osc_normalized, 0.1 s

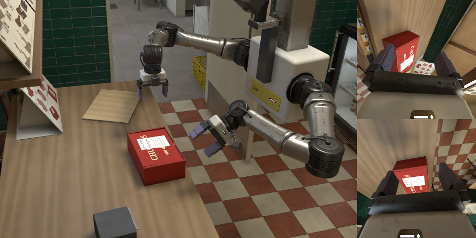R 532 -166 209, 2 0 -100, -99 12 -2, 94. L 503 205 184, 82 -9 -57, 57 -6 82, 94. Base. Camera 1130 1274 1022, -38 -77 -51, -90 44 2

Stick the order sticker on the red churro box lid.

done
